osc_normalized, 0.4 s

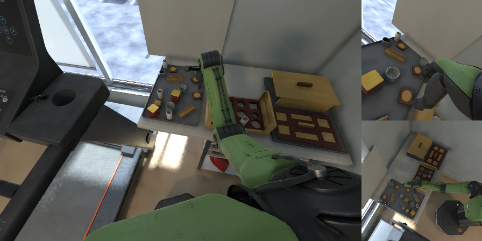R 651 -260 114, -1 1 -100, 95 -31 -2, 53, tips 15 13 125, 24 81 126, 6 81 126, -10 40 66. Base. Camera 118 -18 650, 52 -14 -84, -26 -97 0

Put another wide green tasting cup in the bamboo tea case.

[0.330, 0.379, -0.218, -0.008, -0.021, 0.313, -0.15, 0.000, -0.031, 0.000, 0.000, 0.018, 0.000, 0.000, 0.018, 0.000, 0.000, 0.000, 0.000, 0.000, 0.000, 0.000]
